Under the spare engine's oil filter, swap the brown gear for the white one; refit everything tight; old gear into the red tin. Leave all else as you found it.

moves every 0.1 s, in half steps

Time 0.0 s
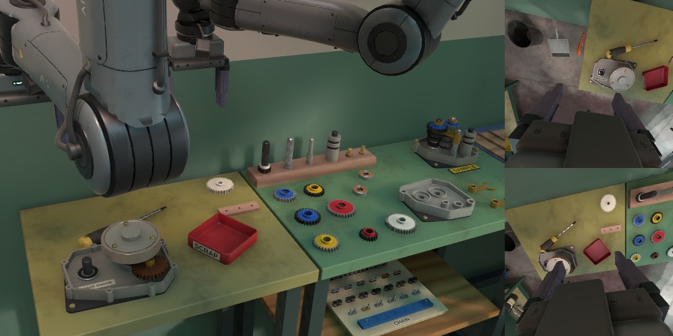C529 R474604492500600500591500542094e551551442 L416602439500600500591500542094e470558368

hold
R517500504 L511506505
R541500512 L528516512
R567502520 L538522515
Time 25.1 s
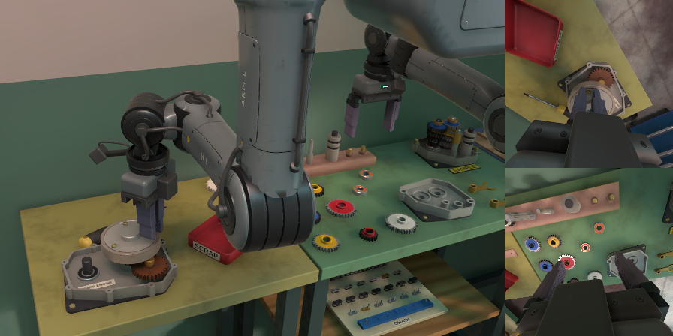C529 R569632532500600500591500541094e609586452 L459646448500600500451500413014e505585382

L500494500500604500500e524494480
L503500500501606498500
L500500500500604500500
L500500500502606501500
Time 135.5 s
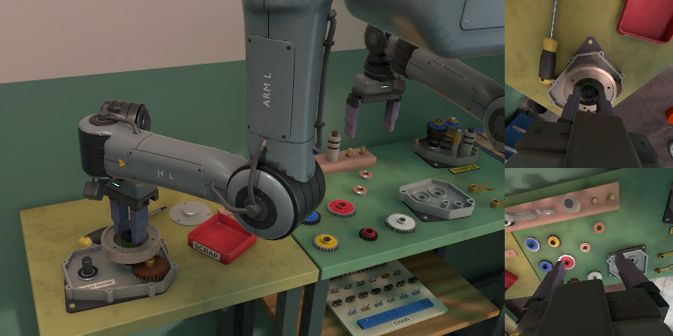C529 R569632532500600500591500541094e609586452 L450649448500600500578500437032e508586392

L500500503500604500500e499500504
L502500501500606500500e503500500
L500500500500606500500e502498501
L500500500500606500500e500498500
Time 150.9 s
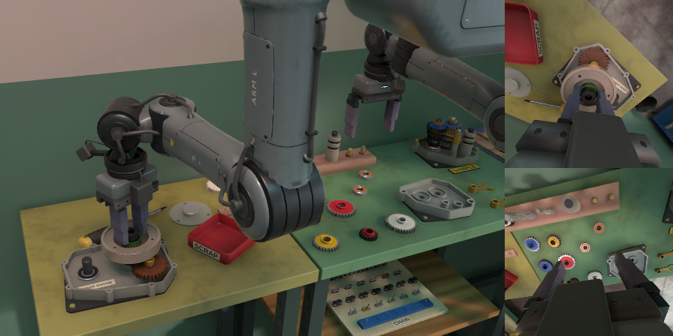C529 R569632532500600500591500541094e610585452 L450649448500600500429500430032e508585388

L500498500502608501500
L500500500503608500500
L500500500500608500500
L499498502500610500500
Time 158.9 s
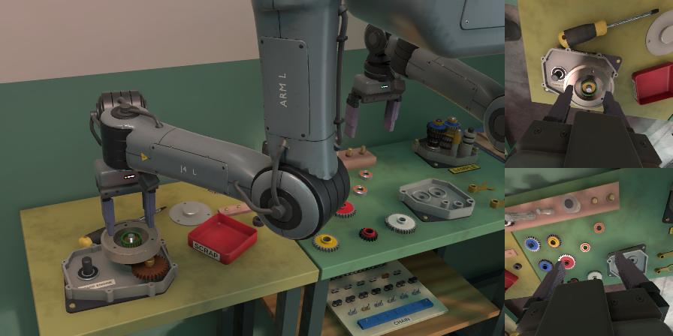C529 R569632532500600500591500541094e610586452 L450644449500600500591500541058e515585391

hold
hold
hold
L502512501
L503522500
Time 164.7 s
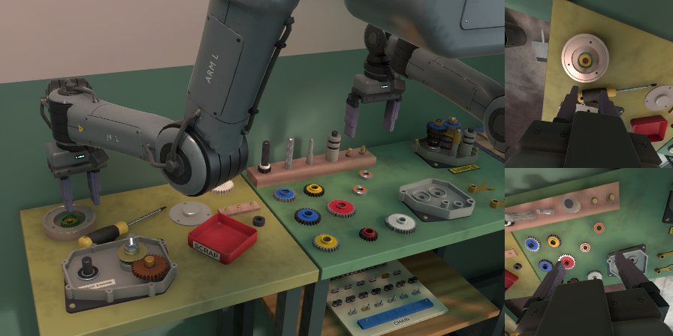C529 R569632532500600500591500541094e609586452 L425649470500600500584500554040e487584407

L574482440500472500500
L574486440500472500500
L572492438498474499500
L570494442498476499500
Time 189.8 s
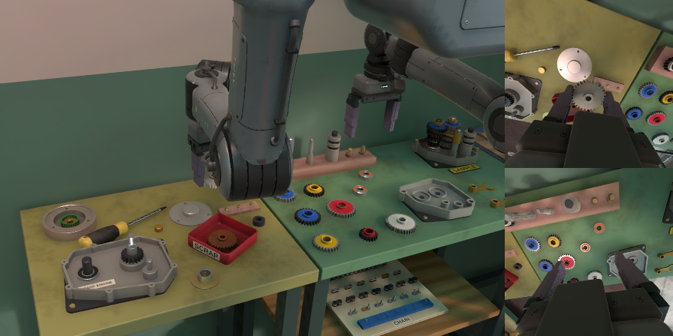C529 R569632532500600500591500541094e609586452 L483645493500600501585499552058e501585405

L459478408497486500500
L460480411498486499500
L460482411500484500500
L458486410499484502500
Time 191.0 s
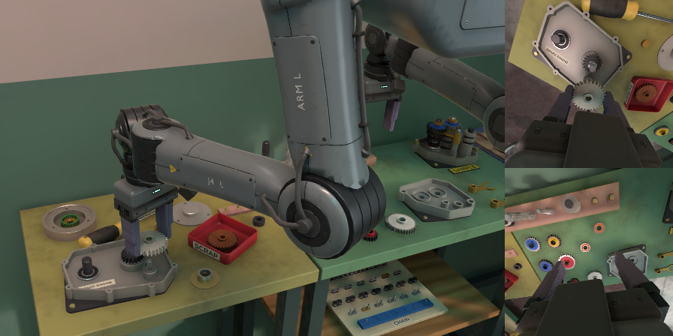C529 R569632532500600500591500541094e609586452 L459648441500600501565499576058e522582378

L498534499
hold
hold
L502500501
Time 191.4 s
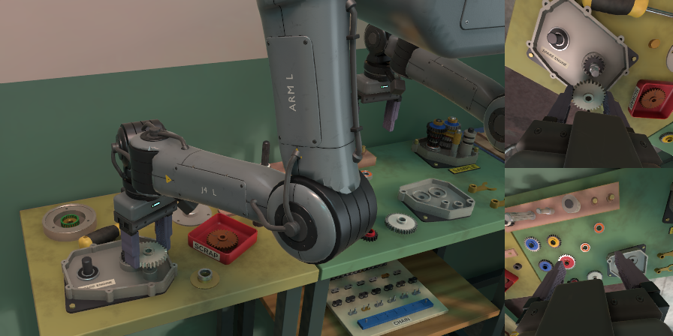C529 R569632532500600500591500541094e610586452 L459653440500600501566500576058e520582376

hold
hold
hold
L499512502
L499524502
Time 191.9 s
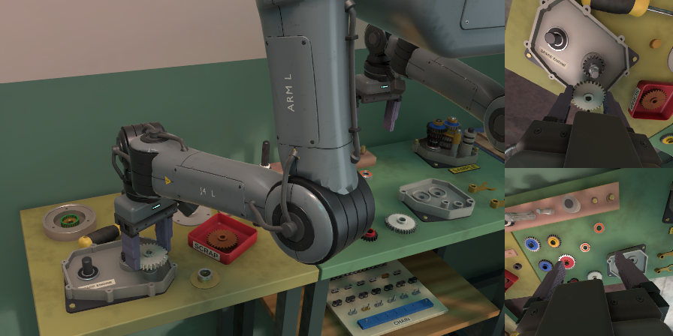C529 R569632532500600500591500541094e610586452 L459655441500600500566500576058e519582376

L499526502
L500522500
L500520500
L500516500
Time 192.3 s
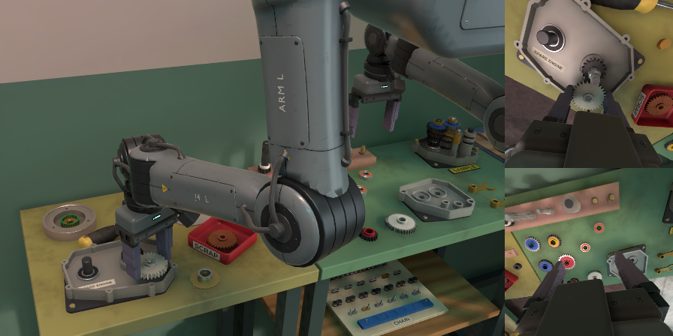C529 R569632532500600500591500541094e610586452 L459659441500600500565500576058e516582375

L500508500
hold
hold
L500502500498500499514
hold
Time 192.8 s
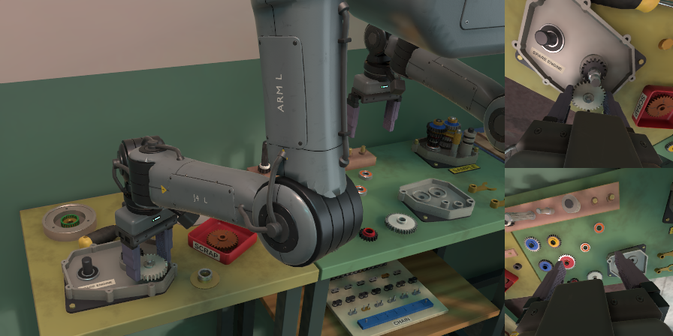C529 R569632532500600500591500541094e610586452 L459660441500600500566500576058e516582375

hold
hold
hold
hold
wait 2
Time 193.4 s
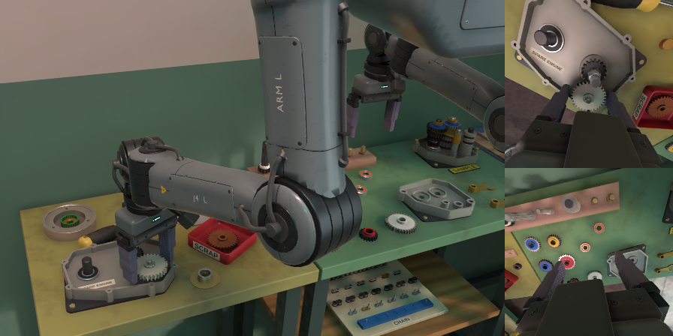C529 R569632532500600500591500541094e610586452 L459660441500600500566500576072e515583375

L500488500
L500472500500500500460
L500452500500500500460
L500436507500500500460
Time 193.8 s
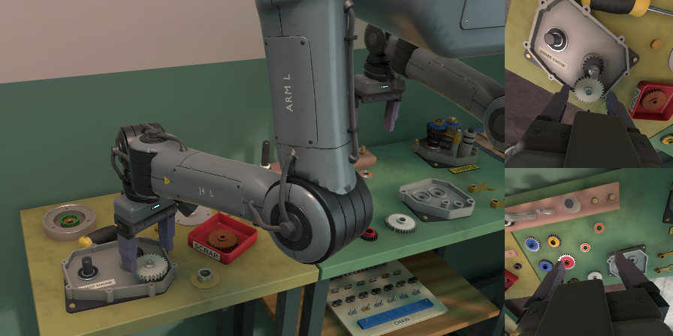C529 R569632532500600500591500541094e610586452 L459652441500600500566500576064e519582377

L498440538
L497454571500500500472
L495476591
L495500594
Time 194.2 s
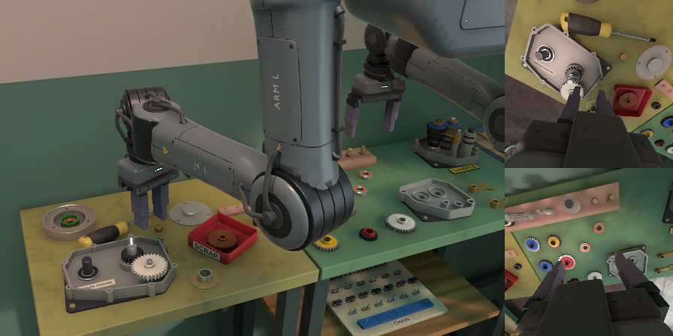C529 R569632532500600500591500541094e610586452 L458645457500600500565500576028e515584385

L497518595
L496528593
L496538585
L497550571
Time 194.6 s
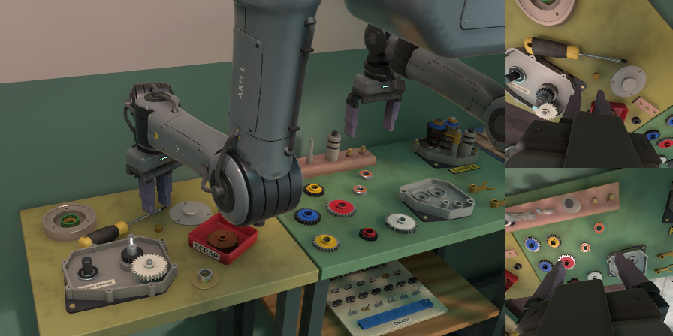C529 R569632532500600500591500541094e610586452 L458650474500600500565500576029e502586397

L498554540
L501552513
L500534500
L502512501
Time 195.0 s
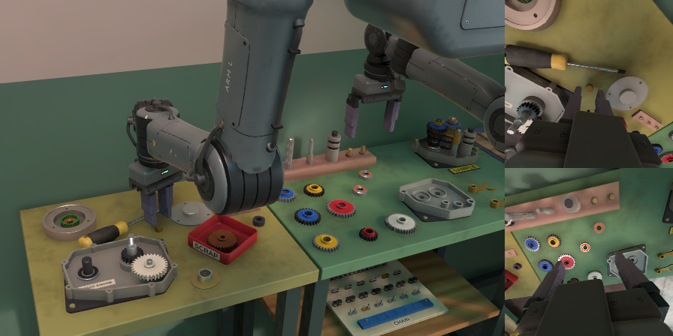C529 R569632532500600500591500541094e610586452 L457661480500600500565500576029e496586401

hold
hold
hold
hold
hold
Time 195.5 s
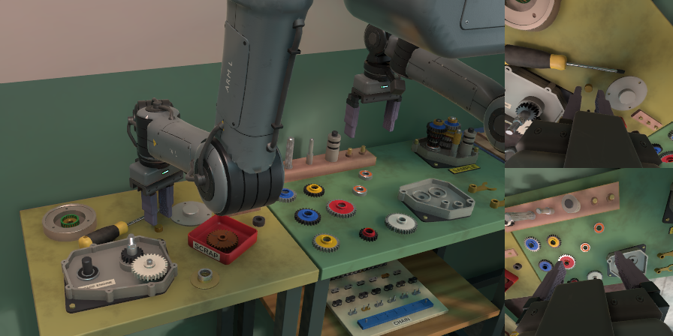C529 R569632532500600500591500541094e610586452 L457661480500600500565500576029e496586401

L500514497e487498498
L500528497e483498500
L498530499
L500524500
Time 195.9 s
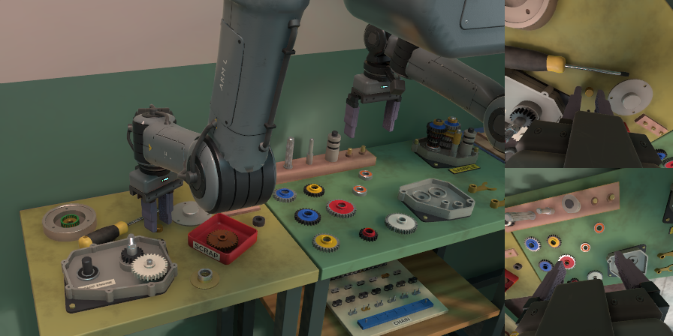C529 R569632532500600500591500541094e610586452 L457665479500600500565500576029e494585401

L501512498
L500504500
hold
L500500500500500500472
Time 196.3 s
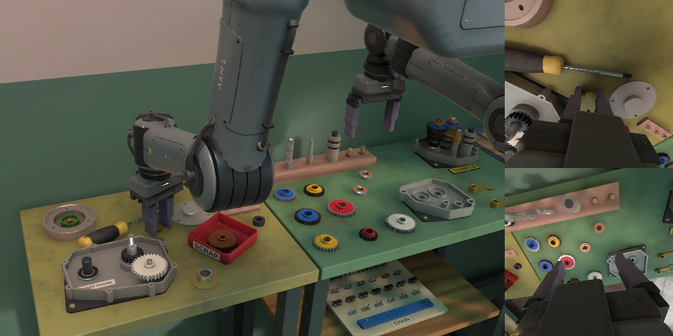C529 R569632532500600500591500541094e610586452 L457667479500600500565500576029e493585401

hold
hold
hold
hold
hold
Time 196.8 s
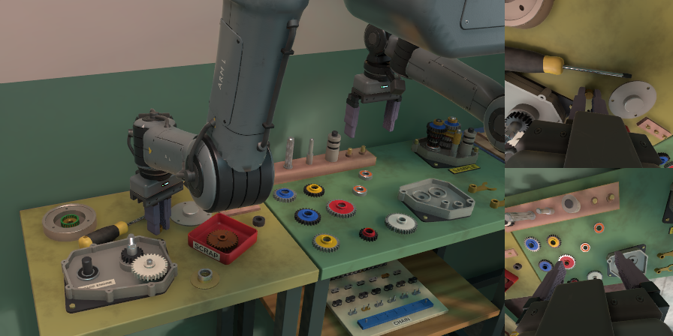C529 R569632532500600500591500541094e610586452 L457667479500600500565500576016e493585401

hold
hold
L500492500
L500480500
L500458500
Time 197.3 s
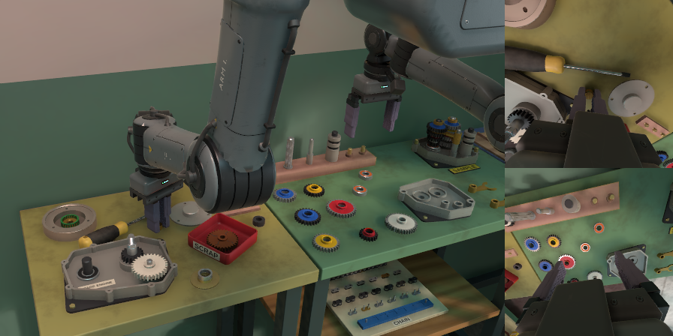C529 R569632532500600500591500541094e610586452 L457665479500600500565500576016e494585401

L502440494
L502432472
L502436448
L503450426
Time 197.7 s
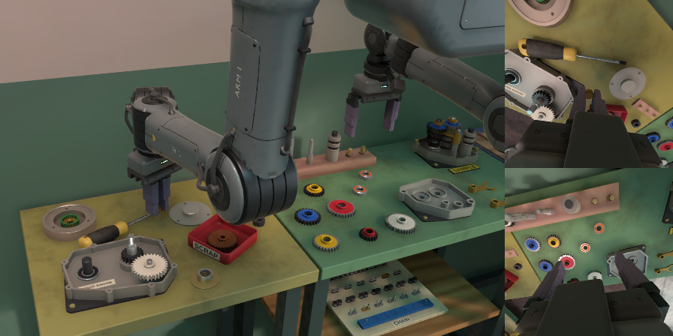C529 R569632532500600500591500541094e609586452 L458653475500600501566499576016e502586396

L504464415
L504476410
L505484409
L504494410
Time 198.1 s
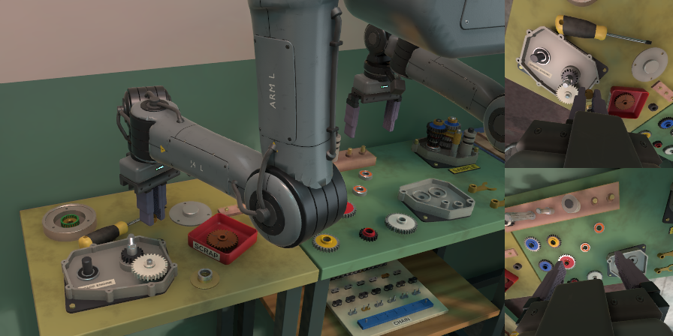C529 R569632532500600500591500541094e609586452 L459645457500600501565499576016e515584385

L504506417
L503522441
L500532468
L499522487
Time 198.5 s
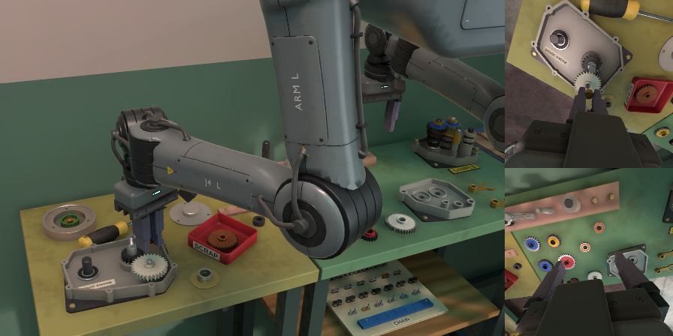C529 R569632532500600500591500541094e609586452 L459648441500600500565500576016e521582378

L500508497
hold
hold
hold
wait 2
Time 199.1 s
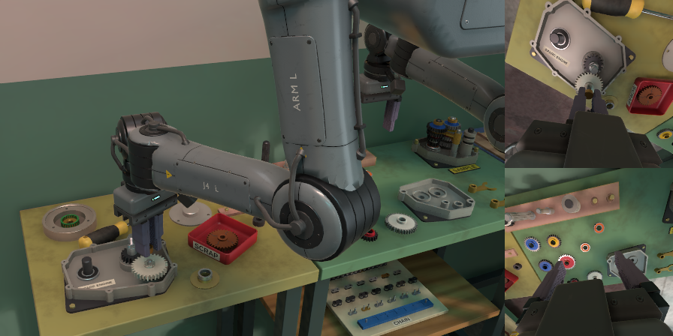C529 R569632532500600500591500541094e610586452 L459650441500600500565500576016e521582378

L501510498
L503520500
L501522498
L500518500
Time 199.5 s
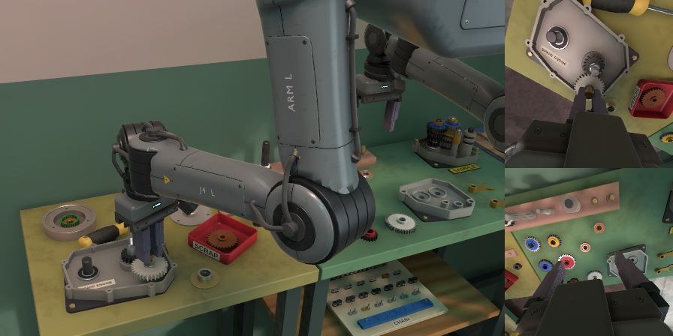C529 R569632532500600500591500541094e610586452 L459653440500600500565500576016e519582376

L502516501
L500512500500500500510
L498508499500500500504
hold
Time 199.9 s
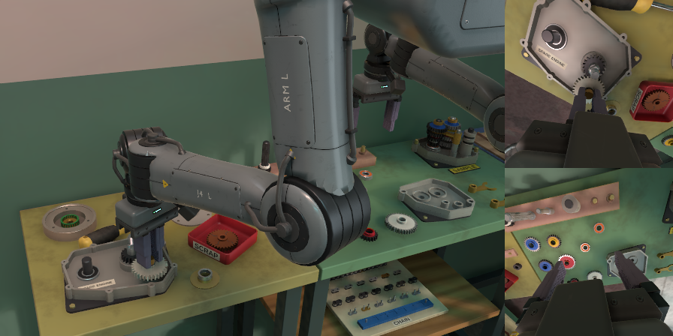C529 R569632532500600500591500541094e610586452 L460656440500600500565500576016e518582376

L500500500
hold
hold
L500500500500500500481
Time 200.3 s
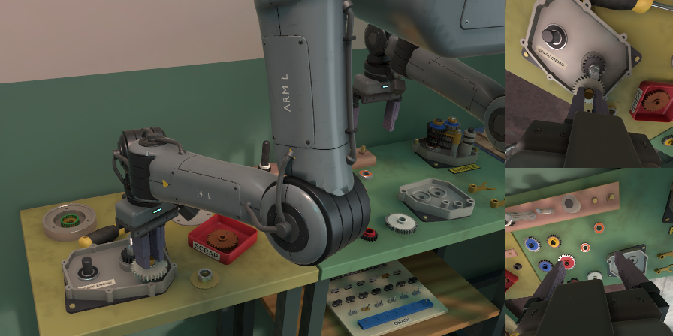C529 R569632532500600500591500541094e610586452 L460656440500600500565500576016e518582375

hold
L500500500
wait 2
L500504500
L500510500
L500514500
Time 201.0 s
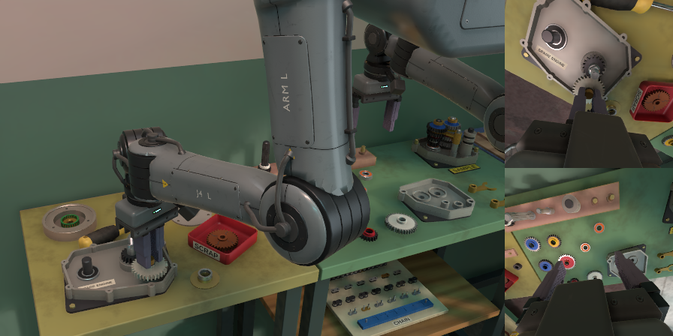C529 R569632532500600500591500541094e610585452 L460656440500600500566500576016e518582376

L500518500
hold
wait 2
L501510498
L501502498
